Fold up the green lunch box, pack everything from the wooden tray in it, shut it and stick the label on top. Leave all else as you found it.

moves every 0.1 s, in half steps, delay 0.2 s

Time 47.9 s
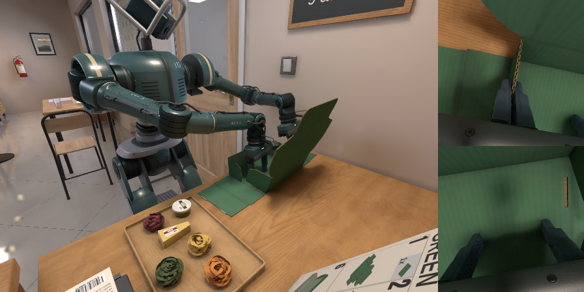C524 R533607423510599490435499424080e466540388 L573595448521595477426500433003e537547530

hold
hold
R504500494502502500460e499492492 L496522498505504506500
R504474494502502500460e501478486 L498516498504502504500
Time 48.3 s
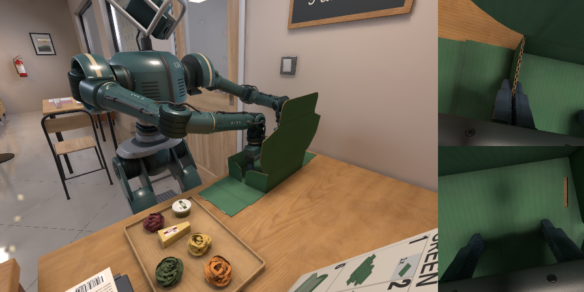C524 R533607423510599490435499424080e466540388 L572597449521595477426500433003e537547531

R504432498502502498460 L500508500502500502500
R498400498500502498460 L500502502500500500500
R483400485502502500460
R464418471502502502460
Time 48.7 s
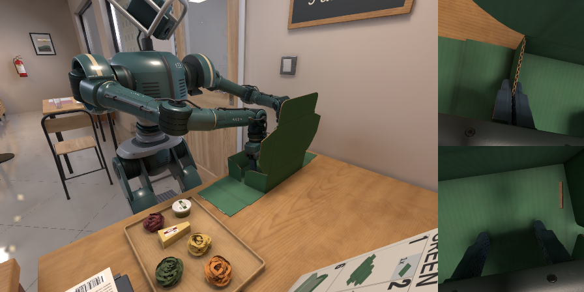C524 R534601422510599491434500425058e466536386 L572597448520595477425500433002e537547531

R440454451503504506461e462478425
R421488435505506508500e451492416
R412508428505508510500
R410510426505506510500
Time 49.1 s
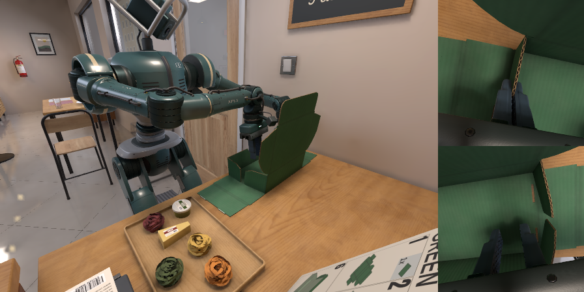C524 R524583414508599492432500426017e459528369 L572597449520595477425500434002e537547532

R410510428505506508500
R410514428505506508500
R414526428503506508500
R421542433503504508500e422512451
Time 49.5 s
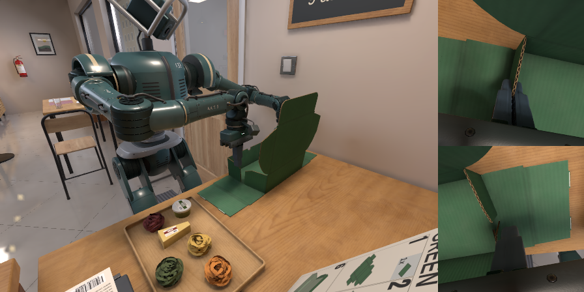C524 R508584400503600495429499429000e447530356 L572597449520595477425500434002e537547532

R433566442501502506500
R446580451
R459574464
R474552476
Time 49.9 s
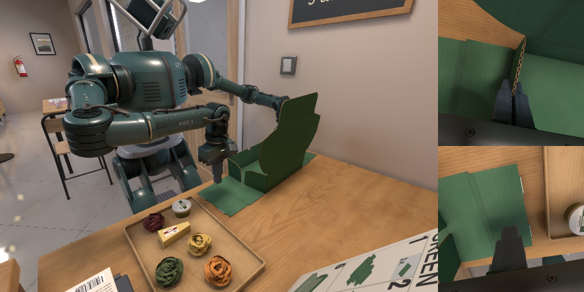C524 R490595385498600498427497431000e427535344 L572597449520595477425500434002e537547532

R487528487
hold
R500502500
hold
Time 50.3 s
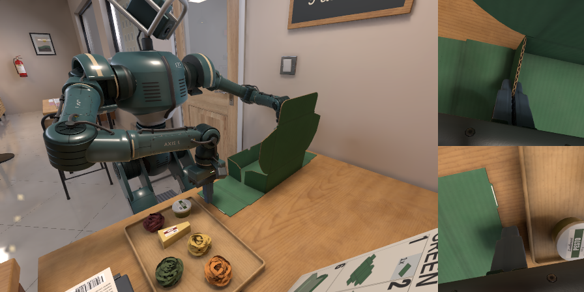C524 R485604381498600498427497431000e423538343 L572597449520595477425500434002e537547532

hold
hold
R498500500
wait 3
R496506502 L502488500
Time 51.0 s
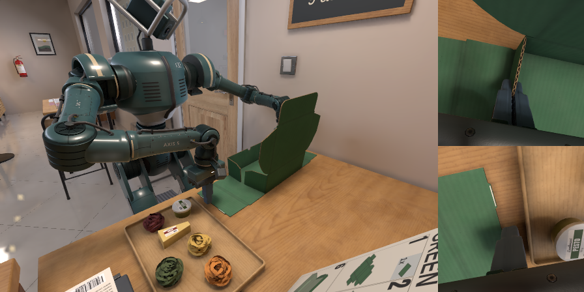C524 R485605381498600498427497431000e423538343 L572597449520595477425500434002e537547532

R494512503 L502472500
R494514505500502500500 L502464500
R497512508502502498500 L502468500
R505504512506500495500 L502480500
R513490515509500491500 L500492500
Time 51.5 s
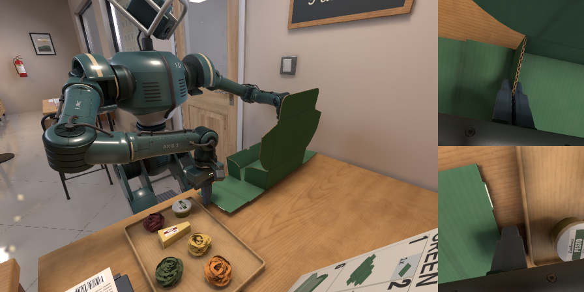C524 R484607382498600498427497432000e422540343 L572592449520595478425500434002e538545532

R513474513511500485500
R513460511516500481500
R515452511518500481500
R519452512516500481500
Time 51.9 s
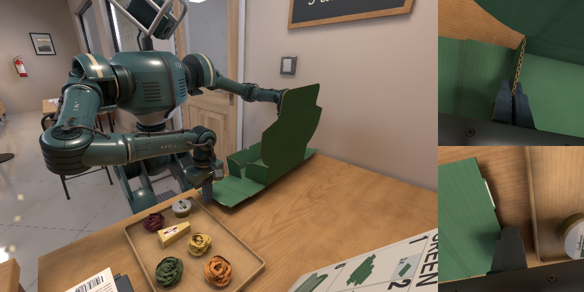C524 R486605384504600503427505432000e420540343 L573590449521595478426500433002e538544532

R521452516511500485500 L494508496
R522450520509500491500e508480497 L495512494
R528448524507500493500 L494516496
R534446529507500493514 L494516496
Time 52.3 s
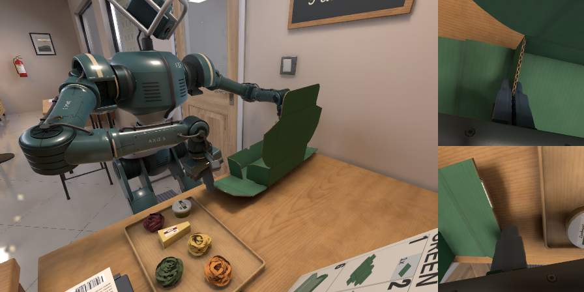C524 R489594387516598515428522434000e415537340 L573590449522595479426501432002e538545532

R535450533507500493509 L494516496
R537456533507500493515 L496514498
R536464531507500493500 L498510498
R532472527504500494513 L498504498
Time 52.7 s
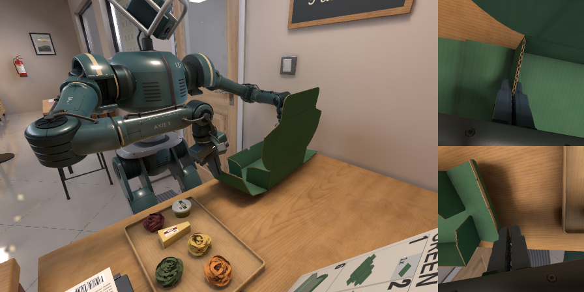C524 R494584392520596518430527434008e420534341 L573593449520595478426500433002e537545532

R528480524504500494500
R530486527504500494514
R530488527 L498506498
R528488526500500498519 L498510498
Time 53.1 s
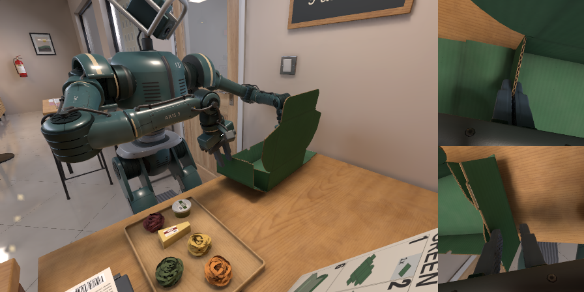C524 R501578398523595522431532435025e426533343 L573594449520595478426500433002e537546532

R528492526 L498514500
R530496527500500500521 L498514500
R530500527
R530504527500502500521
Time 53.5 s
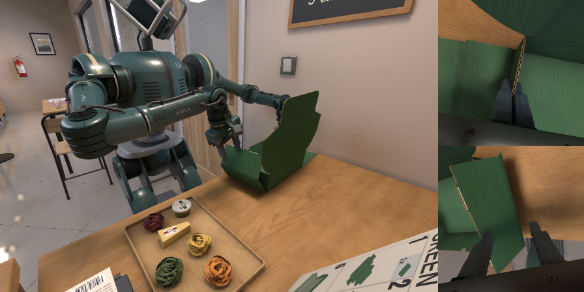C524 R508576404525594523431534436057e435533348 L572596449520595478425500434002e537547532

R528512524498502498500e529498518
R524520522495502494521
R520528520493504491500
R517532517491504491509
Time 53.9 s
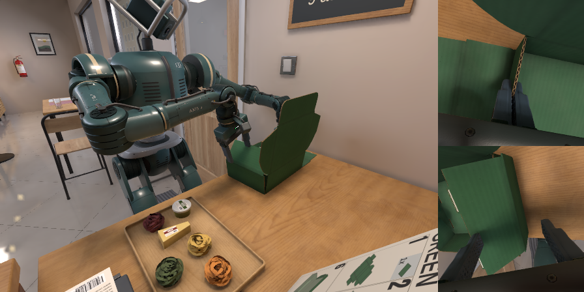C524 R513577409526594523431534436083e440533351 L572597449520595477425500434002e537547532

R513534513491504493500
R513536511491504493487
R515538513491504493500
R517538515489506491470
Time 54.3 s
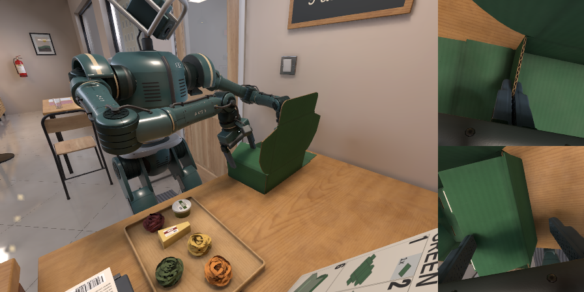C524 R517582413532593516431535436101e443535354 L572597449520595477425500434002e537547532

R515538515489506491500
R513540513489504493485
R507538507488502499500
R502532502488502501500
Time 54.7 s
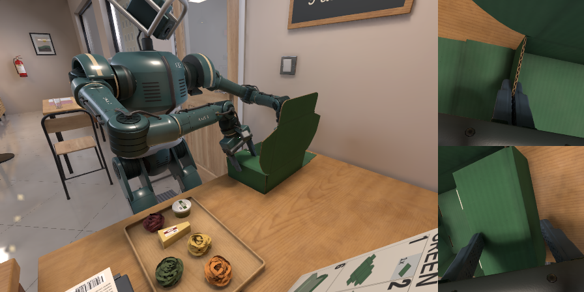C524 R520590416539592508431535436074e446538358 L572597449520595477425500434002e537547532

R500522502492502501500
R500510500 L500502498500500498500
Re506492502
R500504500
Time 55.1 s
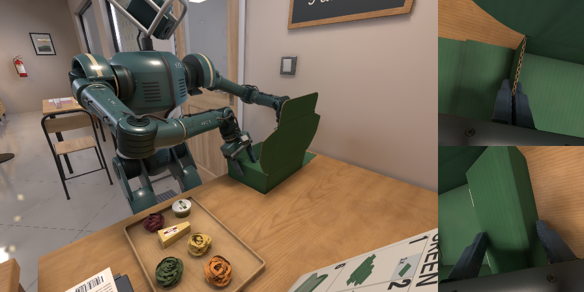C524 R521596417541591500430531435068e449541361 L572597449520595477425500433002e537547532

hold
R500502500498500502497
R498510500487500507496
R498518498479502512490
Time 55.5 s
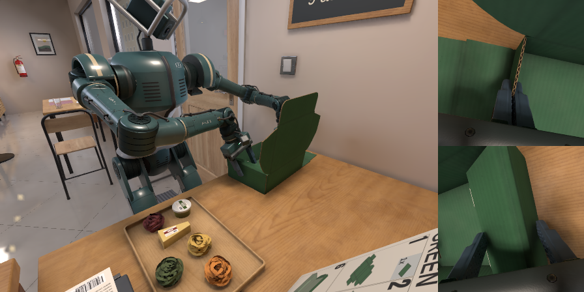C524 R521596417540592499430530435068e449539361 L572597449520595478426500433002e537547532

R494524496470502518500
R494530496468502519490
R491534491472500520500
R489538489476500520490
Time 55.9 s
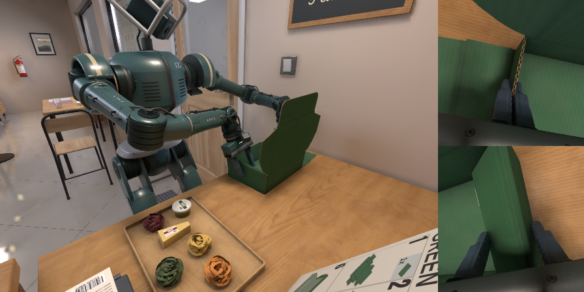C524 R521598416534593486428516433058e454538366 L572597449520595478426500433002e537547531

R483538485478500522500
R479538482482502523490
R474534478486502521490
R472530476489502517490
